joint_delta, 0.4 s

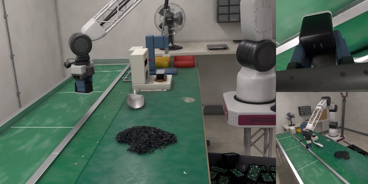R joints -25 4 53 70 0 53 45, 800 362 108, -1 -1 -100, -34 -94 1, 40. Camera 343 1723 479, 16 -95 -28, -99 -15 -6

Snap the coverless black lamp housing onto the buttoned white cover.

R514566482448499501486486
